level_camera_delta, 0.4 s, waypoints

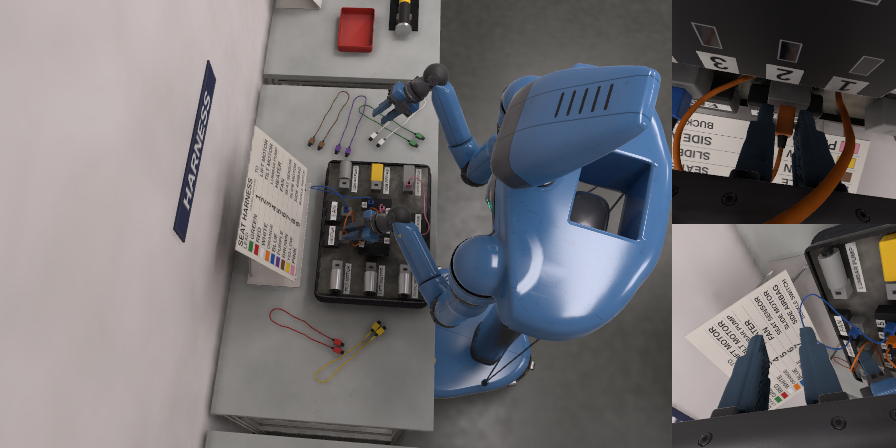R 68 1635 1088, -72 68 -14, 68 65 -33, 28. L -42 1853 781, -71 70 8, -10 1 -99, 20. Base. Camera 1986, -4 91 40, 100 4 0

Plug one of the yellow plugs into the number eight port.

R500500500 L507477499500500500500 B500500500
